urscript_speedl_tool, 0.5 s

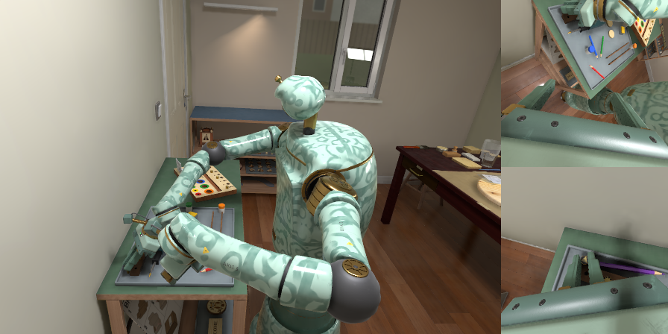R -343 693 736, -54 78 -31, -50 0 87, 14. L -114 515 568, -8 80 60, 62 -43 65, 105. Base. Camera 735, 3 41 91, 100 -6 0

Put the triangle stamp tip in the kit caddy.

speedl(in_tool([0.023, 0.003, -0.034, -0.01, 0.00, 0.01]), a=5) # right
rq_move(227) # right
speedl(in_tool([0.000, 0.000, 0.000, 0.00, 0.00, 0.00]), a=5) # left
rq_move(11) # left
set_base([0.000, 0.000, 0.000])
